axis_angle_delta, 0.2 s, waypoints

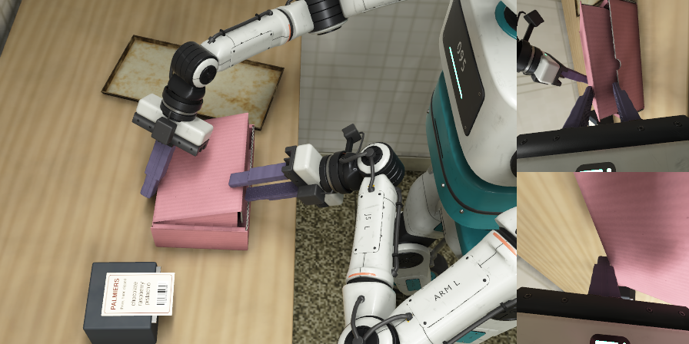R 637 3 71, 37 40 -83, -87 47 -16, 0. L 461 24 107, 83 -20 -52, -53 3 -85, 41. Base. Camera 443 661 1094, 0 -56 -83, -100 1 0

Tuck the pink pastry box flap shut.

right position: -0.1 0.0 -0.2; rotation: -0.19 0.98 -0.03 0.3
left position: -0.6 0.2 0.2; rotation: 0.08 0.16 0.98 0.1; gripper: 4.1
base: 0.0 0.0 0.0
